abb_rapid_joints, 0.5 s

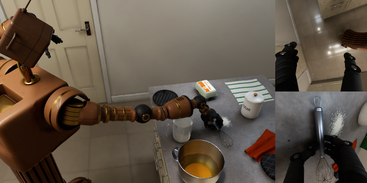R joints 59 32 24 4 -59 13, 721 -687 30, 34 -39 -86, 69 -52 50, 12, tips 0 -15 144, 23 15 146, 0 15 146, -23 15 146. L joints 27 97 123 113 -88 59, 423 380 362, 28 -23 -93, -89 -42 -17, 126, tips 0 76 145, 23 -74 147, 0 -74 147, -23 -74 147. Torso joints 803. Camera -360 -1019 1193, 58 51 -64, 62 -78 -5
T_ROB_R: MoveAbsJ [59.3,31.8,23.9,3.7,-58.5,13.2], vmax, fine, tool0;
T_ROB_R: g_MoveTo 12.1;
T_ROB_R: Set_thumb [0.0,-14.5,143.9];
T_ROB_R: Set_index [23.0,15.2,146.3];
T_ROB_R: Set_middle [0.0,15.2,146.2];
T_ROB_R: Set_ring [-23.0,15.2,146.2];
T_ROB_L: MoveAbsJ [27.1,97.1,123.1,112.6,-87.6,58.6], vmax, fine, tool0;
T_ROB_L: g_MoveTo 126.1;
T_ROB_L: Set_thumb [0.0,75.8,144.9];
T_ROB_L: Set_index [23.0,-74.1,146.5];
T_ROB_L: Set_middle [0.0,-74.1,146.5];
T_ROB_L: Set_ring [-23.0,-74.1,146.5];
Set_torso [803.3];

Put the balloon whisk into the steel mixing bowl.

T_ROB_R: MoveAbsJ [59.3,31.7,24.0,3.6,-58.5,13.2], vmax, fine, tool0;
T_ROB_R: g_MoveTo 0.0;
T_ROB_R: Set_thumb [0.0,-1.1,137.9];
T_ROB_R: Set_index [23.0,7.0,143.4];
T_ROB_R: Set_middle [0.0,7.3,143.6];
T_ROB_R: Set_ring [-23.0,6.6,143.3];
T_ROB_L: MoveAbsJ [26.5,97.7,122.9,112.8,-86.8,58.2], vmax, fine, tool0;
Set_torso [857.8];
